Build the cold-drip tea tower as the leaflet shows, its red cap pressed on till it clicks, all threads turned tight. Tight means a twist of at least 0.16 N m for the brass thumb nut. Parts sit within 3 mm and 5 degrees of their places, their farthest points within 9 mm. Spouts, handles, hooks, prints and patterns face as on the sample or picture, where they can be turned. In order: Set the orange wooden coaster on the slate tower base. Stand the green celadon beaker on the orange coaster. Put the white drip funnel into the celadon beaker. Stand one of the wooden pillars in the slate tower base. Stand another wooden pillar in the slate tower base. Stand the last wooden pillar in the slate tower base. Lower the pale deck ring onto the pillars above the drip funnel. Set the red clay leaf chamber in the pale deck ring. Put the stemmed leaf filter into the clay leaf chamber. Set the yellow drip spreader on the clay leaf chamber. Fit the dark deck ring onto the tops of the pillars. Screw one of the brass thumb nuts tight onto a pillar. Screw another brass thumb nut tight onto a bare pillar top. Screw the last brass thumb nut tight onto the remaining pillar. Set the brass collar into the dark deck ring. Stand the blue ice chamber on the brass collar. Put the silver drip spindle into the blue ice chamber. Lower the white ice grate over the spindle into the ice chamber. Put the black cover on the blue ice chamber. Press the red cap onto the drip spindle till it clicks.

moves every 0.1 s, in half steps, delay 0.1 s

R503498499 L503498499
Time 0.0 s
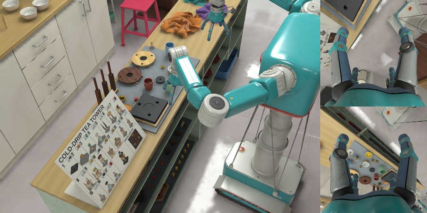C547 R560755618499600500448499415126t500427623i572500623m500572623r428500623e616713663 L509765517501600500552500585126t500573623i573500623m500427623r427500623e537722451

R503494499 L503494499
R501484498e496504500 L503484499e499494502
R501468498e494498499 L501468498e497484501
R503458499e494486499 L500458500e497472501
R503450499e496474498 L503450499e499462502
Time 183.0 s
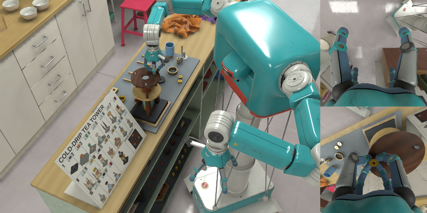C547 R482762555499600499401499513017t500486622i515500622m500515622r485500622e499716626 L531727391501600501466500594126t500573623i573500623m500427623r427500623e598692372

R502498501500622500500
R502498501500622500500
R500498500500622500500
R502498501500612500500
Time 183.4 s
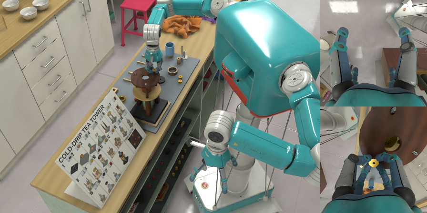C547 R481762555499600499458500591017t500485622i515500622m500515622r485500622e500720625 L531727391501600501466500594126t500573623i573500623m500427623r427500623e598692372

R503498499500572500500
R502498501500528500500
hold
hold
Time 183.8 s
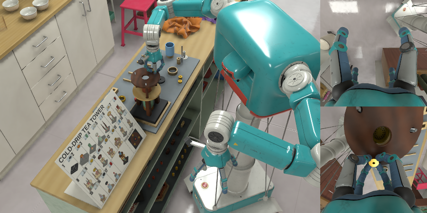C547 R482762555499600499489501599017t500485622i515500622m500515622r485500622e500721625 L531727391501600501466500594126t500573623i573500623m500427623r427500623e598692372

R502498501500492500500t500515491i479500487m500478487r522500486
R502498501500478500500t500505497i492500496m500492496r508500496
R500498500500440500500t500499500i501500500m500501500r499500500
R500496500500402500500t500498500i502500500m500502500r498500500
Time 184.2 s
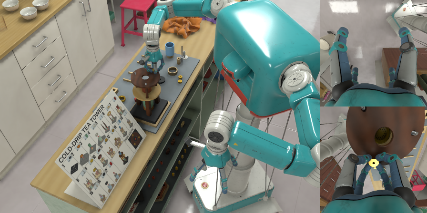C547 R482762555499600499477501597018t500485622i516500622m500516622r484500622e500721625 L531727391501600501466500594126t500573623i573500623m500427623r427500623e598692372

R502496501500384500500t500497500i503500500m500503500r497500500
R502498501499380502500t500497500i503500500
R502496501499380502500m500502500
R502496501500380500500t500499500i501500500
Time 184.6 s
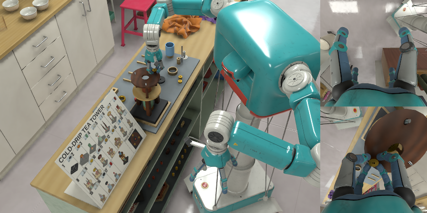C547 R481762555498600499412499547025t500481622i519500622m500519622r481500622e500718626 L531727391501600501466500594126t500573623i573500623m500427623r427500623e598692372

R500498500500380500500t500499500i502500500m500502500r498500500
R500498500500380500500t500498501i502500501m500502501r497500501
R502498501502380501500m500502501
R502496501499380502500t500498501i502500501m500502501
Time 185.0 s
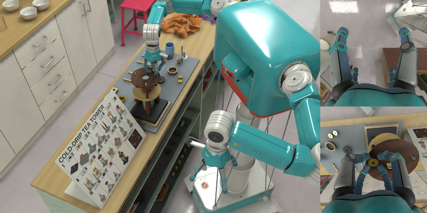C547 R481762555499600499412499453029t500479623i521500623m500521623r479500623e499715626 L531727391501600501466500594126t500573623i573500623m500427623r427500623e598692372

R502496501500380500500
R502498501502380501500t500499500r499500500
R500498500500380500500t500499500
R502498501500380500500
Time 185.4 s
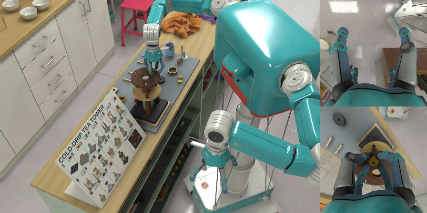C547 R482762555499600499470499405031t500478623i522500623m500522623r478500623e499713626 L531727391501600501466500594126t500573623i573500623m500427623r427500623e598692372

R502496501499380502500
R502496501499380502500
R502498501502380501500
R500498500502380501500
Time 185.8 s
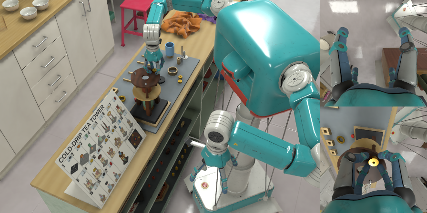C547 R482762555499600499554499416031t500478623i522500623m500522623r478500623e499711627 L531727391501600501466500594126t500573623i573500623m500427623r427500623e598692372

R500498500500380500500
R502498501500380500500
R502498501500380500500
R502496501499380502500
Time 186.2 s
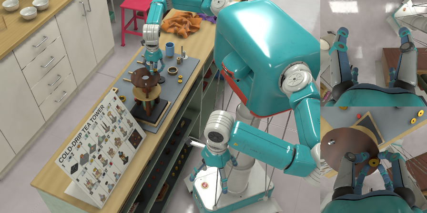C547 R481762555499600499599501488031t500478623i522500623m500522623r478500623e498709626 L531727391501600501466500594126t500573623i573500623m500427623r427500623e598692372

R502496501499380502500
R502498501502380501500
R502498501502380501500e496484498
R502498501500388500500
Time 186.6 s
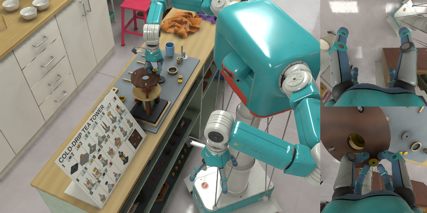C547 R482762555499600499572501569031t500478623i522500623m500522623r478500623e498707626 L531727391501600501466500594126t500573623i573500623m500427623r427500623e598692372

R500496500500430500500
R502498501500474500500
hold
hold
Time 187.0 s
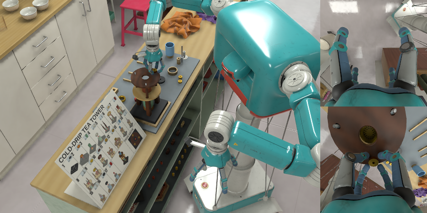C547 R482762555499600499537501593031t500478623i522500623m500522623r478500623e498705626 L531727391501600501466500594126t500573623i573500623m500427623r427500623e598692372

Rt500504500i496500500m500496500r504500500
Rt500505500i495500500m500495500r505500500
Rt500505500i495500500m500495500r505500500
Rt500505500i495500500m500495500r505500500
Rt500504499i494500498m500494498r506500498
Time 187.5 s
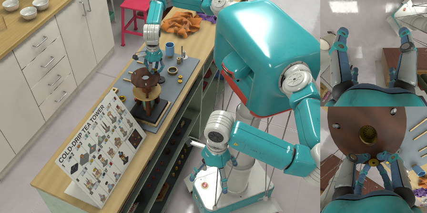C547 R482762555499600499537501593023t500482623i518500623m500518623r481500623e498705626 L531727391501600501466500594126t500573623i573500623m500427623r427500623e598692372

Rt500511494i483500491m500483491r517500491
R502498501500506500500t500518489i475500483m500474483r526500483
R502496501500540500500t500516490i477500485m500476485r524500485
R500496500500576500500m500477486r523500486
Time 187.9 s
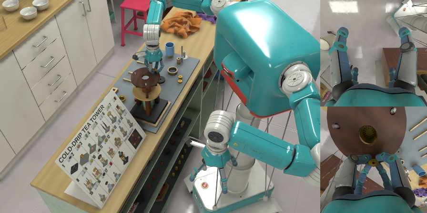C547 R482762555499600499539501592017t500485622i515500622m500515622r484500622e498705626 L531727391501600501466500594126t500573623i573500623m500427623r427500623e598692372

R500496500500594500500t500516490i476500485m500476484r524500484
R502496501500598500500t500517490i475500484m500474483r526500483
R502496501499598502500t500518489i474500483
R503496499499598502500m500473482r527500482
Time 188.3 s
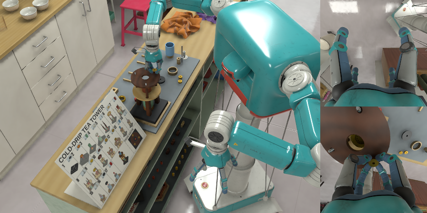C547 R481762555499600499586501552017t500485622i515500622m500515622r485500622e498707626 L531727391501600501466500594126t500573623i573500623m500427623r427500623e598692372

R503496499500598500500
R502496501498598499500
R502496501498600499500
R502496501500592500500
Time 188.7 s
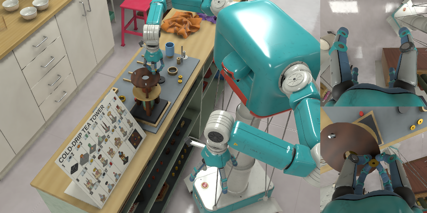C547 R482762555499600499596501474017t500485622i515500622m500515622r485500622e498709627 L531727391501600501466500594126t500573623i573500623m500427623r427500623e598692372

R502496501500558500500
R500496500500522500500
hold
hold
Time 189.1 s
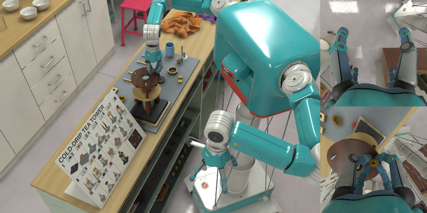C547 R481762555499600499581500442017t500485622i515500622m500515622r485500622e498709626 L531727391501600501466500594126t500573623i573500623m500427623r427500623e598692372

R502496501500538500500
R502496501500578500500
R502496501500592500500
R502496501500594500500
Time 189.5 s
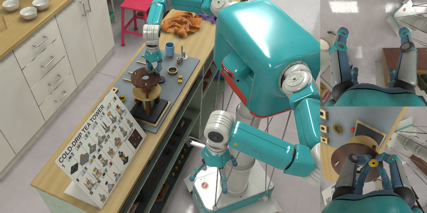C547 R481762555499600499562500422017t500485622i515500622m500515622r485500622e498710626 L531727391501600501466500594126t500573623i573500623m500427623r427500623e598692372

R502496501500594500500
R502496501498590499500
R502496501498556499500
R502496501500522500500
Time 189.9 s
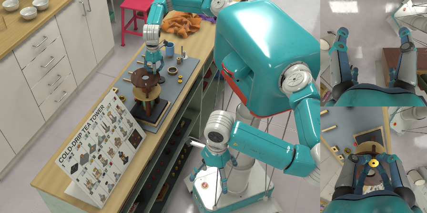C547 R481762555499600499499499400017t500485622i515500622m500515622r485500622e499712626 L531727391501600501466500594126t500573623i573500623m500427623r427500623e598692372

hold
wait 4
R502494501
hold
hold
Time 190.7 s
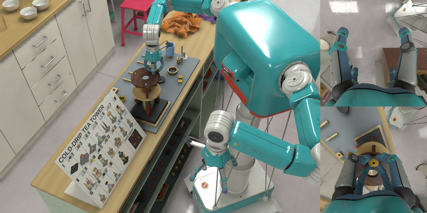C547 R481762556499600499490499401017t500485622i515500622m500515622r485500622e499712626 L531727391501600501466500594126t500573623i573500623m500427623r427500623e598692372

R502494501500538500500
R502494501500578500500
R502494501500594500500
R502494501500594500500
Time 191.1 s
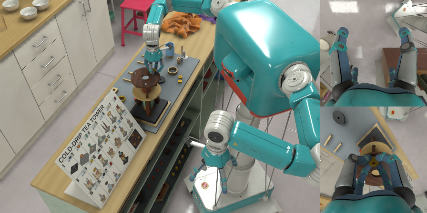C547 R481762556499600499455499411017t500485622i515500622m500515622r485500622e499713626 L531727391501600501466500594126t500573623i573500623m500427623r427500623e598692372

R503494499500594500500
R503494499500588500500
R502494501499556502500
R502494501499522502500
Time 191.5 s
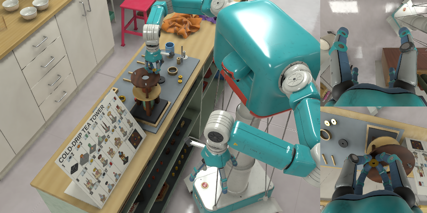C547 R481762555499600499411499455017t500485622i515500622m500515622r485500622e499715626 L531727391501600501466500594126t500573623i573500623m500427623r427500623e598692372

hold
hold
hold
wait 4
R503492499500538500500
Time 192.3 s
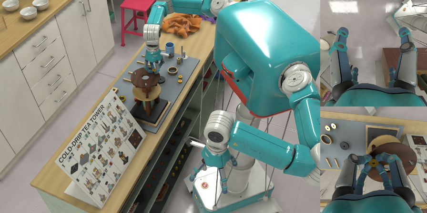C547 R481762556499600499409498459017t500485622i515500622m500515622r485500622e499715626 L531727391501600501466500594126t500573623i573500623m500427623r427500623e598692372

R503492499500578500500e500500500
R502494501500594500500
R502494501500594500500
R502492501498596499500
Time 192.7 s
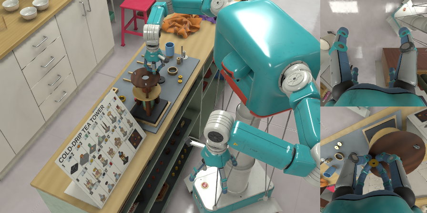C547 R481762555499600499401499511017t500485622i515500622m500515622r485500622e499715626 L531727391501600501466500594126t500573623i573500623m500427623r427500623e598692372

R502492501500590500500
R502492501500556500500
hold
hold
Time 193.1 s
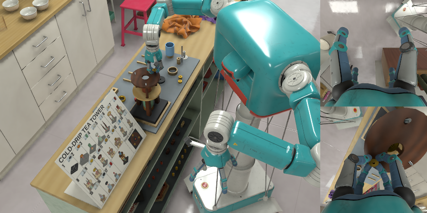C547 R481762556499600499419500558017t500485622i515500622m500515622r485500622e500718625 L531727391501600501466500594126t500573623i573500623m500427623r427500623e598692372

hold
R503494499500550500500
R503494499500598500500
R504492502500616500500
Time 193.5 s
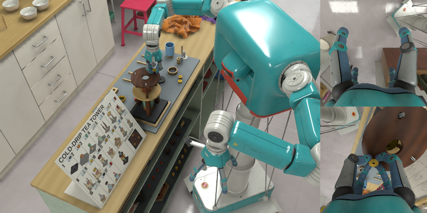C547 R481762555499600499435500576017t500485622i515500622m500515622r485500622e500718625 L531727391501600501466500594126t500573623i573500623m500427623r427500623e598692372

R504492502500610500500
R503494499500570500500
R503492499500526500500
R502492501
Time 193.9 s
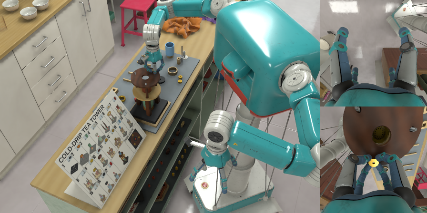C547 R482762555499600499492501600017t500485622i515500622m500515622r485500622e501721625 L531727391501600501466500594126t500573623i573500623m500427623r427500623e598692372

hold
Rt500514492i480500488m500479487r520500488
R502492501500492500500t500505498i493500497m500492497r507500497
R502492501500478500500t500499500i501500500m500501500r499500500
R502492501499442502500t500498500i502500500m500502500r498500500
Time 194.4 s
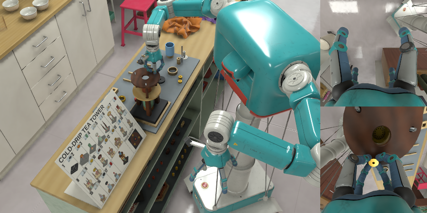C547 R481762556499600499488501599018t500484623i516500622m500516623r484500623e501721625 L531727391501600501466500594126t500573623i573500623m500427623r427500623e598692372

R503494499499408502500t500497499i503500499m500503499r497500499
R502494501502390501500t500497499i503500499m500503499
R502496501502386501500i502500500r498500500
R502498501500384500500t500498500i502500500m500502500
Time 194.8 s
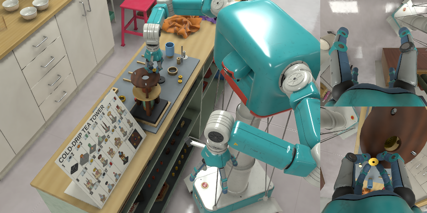C547 R481761555498600499429499571025t500481622i519500622m500519622r481500622e500719625 L531727391501600501466500594126t500573623i573500623m500427623r427500623e598692372

R502498501500386500500t500498501i502500501m500502501r498500501
R502498501500386500500t500498501i503500501m500502501r498500501
R502498501500386500500r498500501
R502498501500386500500
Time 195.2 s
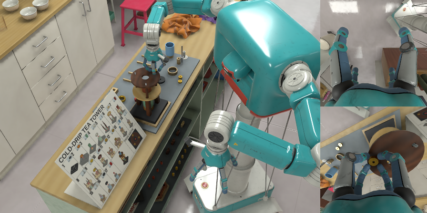C547 R482761555499600499400499494029t500479623i521500623m500521623r479500623e499716626 L531727391501600501466500594126t500573623i573500623m500427623r427500623e598692372

R502498501500384500500
R502496501500386500500m500501500r499500500
R502496501501386503500
R502498501501384503500
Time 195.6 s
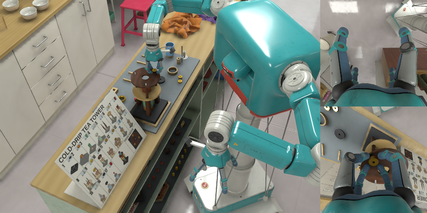C547 R482761555499600499446498416031t500478623i522500623m500522623r478500623e499713626 L531727391501600501466500594126t500573623i573500623m500427623r427500623e598692372

R502498501500392500500
R500498500500432500500
hold
R502496501500496500500
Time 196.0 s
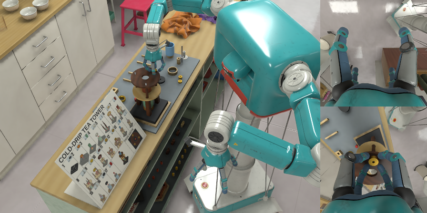C547 R482761555499600499495499400031t500478623i522500623m500522623r478500623e499712626 L531727391501600501466500594126t500573623i573500623m500427623r427500623e598692372

hold
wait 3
R500500500
hold
R502500501
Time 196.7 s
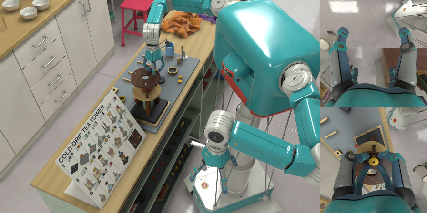C547 R481761555499600499495499400031t500478623i522500623m500522623r478500623e499712626 L531727391501600501466500594126t500573623i573500623m500427623r427500623e598692372

hold
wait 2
Rt500504500i496500500m500496500r505500500
hold
Rt500504500i496500500m500496500r505500500
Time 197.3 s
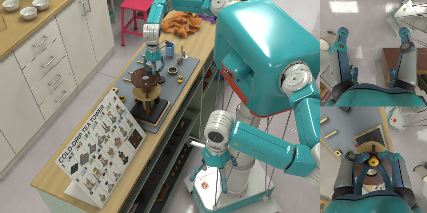C547 R482762555499600499495499400028t500480623i521500623m500521623r479500623e499712626 L531727391501600501466500594126t500573623i573500623m500427623r427500623e598692372

Rt500504500i495500500m500495500r505500499
Rt500504500m500495500
Rt500505498i492500497m500492497r509500496
Rt500515491i477500486m500478486r524500486
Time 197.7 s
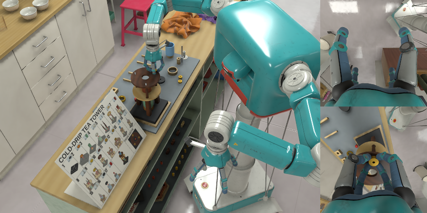C547 R482762555499600499495499400021t500483623i517500624m500517624r483500623e499712626 L531727391501600501466500594126t500573623i573500623m500427623r427500623e598692372

Rt500522485i468500476m500469476r533500476
R502498501500520500500t500519488i472500480m500473481r529500480
R502496501500558500500t500517489i474500482m500475483r527500482
R502496501500586500500t500518489
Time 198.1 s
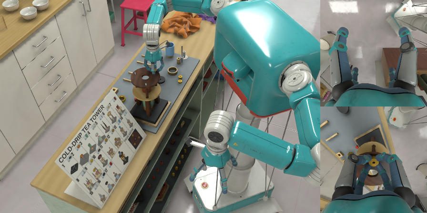C547 R482762556499600499484499401017t500485622i515500622m500515622r485500622e499712626 L531727391501600501466500594126t500573623i573500623m500427623r427500623e598692372

R502498501500594500500i473500482m500474483r528500481
R502498501500594500500t500518488i473500481m500474482r528500480e500502500
R502498501500594500500
R502498501500574500500
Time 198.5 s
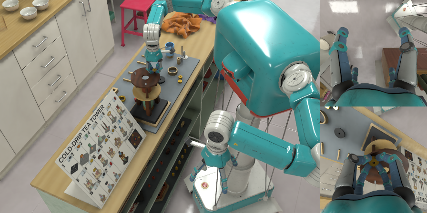C547 R482762556499600499425498434017t500485622i515500622m500515622r485500622e499713626 L531727391501600501466500594126t500573623i573500623m500427623r427500623e598692372

R503498499498538499500t500519488i472500480m500473481r529500480
Rt500520487i471500478m500471479r530500478
Ri470500478r531500477
hold
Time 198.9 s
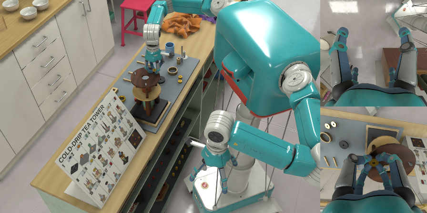C547 R482762555499600499411498455017t500485621i515500622m500515622r485500622e499714626 L531727391501600501466500594126t500573623i573500623m500427623r427500623e598692372

R502496501500520500500
R502496501500558500500
R500498500500584500500
R502498501500594500500
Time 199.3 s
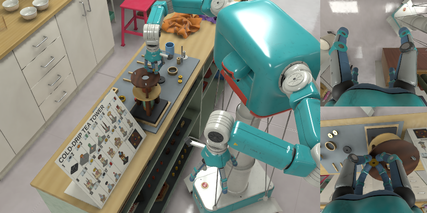C547 R482762555499600499402499480017t500485621i515500622m500515622r485500622e499715626 L531727391501600501466500594126t500573623i573500623m500427623r427500623e598692372

R502496501500596500500
R502496501500594500500
R500496500500574500500
R500496500500538500500
